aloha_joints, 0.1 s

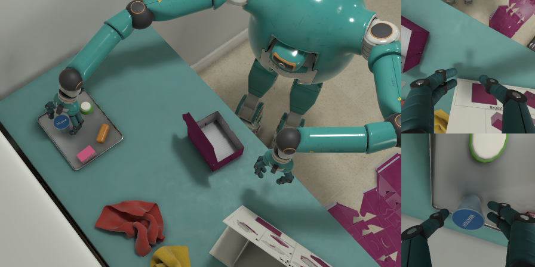R joints 77 72 -61 43 85 -64 -96, 617 -618 44, 27 -19 -94, 8 98 -17, 71, tips 0 -44 146, 12 43 147, -12 44 147. L joints 110 52 -83 96 94 -81 -27, 527 95 134, 9 -1 -100, 7 100 0, 40, tips 0 29 145, 12 -28 147, -12 -28 146. Torso joints 436. Base. Camera 1135 68 1624, -39 -14 -91, -42 91 4
[1.927, 0.907, -1.448, 1.668, 1.645, -1.407, -0.467, 0.31, 0.000, 0.029, 0.145, 0.012, -0.028, 0.147, -0.012, -0.028, 0.146, 1.339, 1.250, -1.072, 0.748, 1.475, -1.116, -1.682, 0.56, 0.000, -0.044, 0.146, 0.012, 0.043, 0.147, -0.012, 0.044, 0.147, 0.436, 0.000, 0.000, 0.000]

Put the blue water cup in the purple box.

[1.927, 0.907, -1.448, 1.668, 1.645, -1.407, -0.467, 0.31, 0.000, 0.029, 0.146, 0.012, -0.028, 0.147, -0.012, -0.028, 0.147, 1.340, 1.250, -1.072, 0.748, 1.475, -1.116, -1.682, 0.51, 0.000, -0.041, 0.146, 0.012, 0.039, 0.147, -0.012, 0.039, 0.147, 0.436, 0.000, 0.000, 0.000]
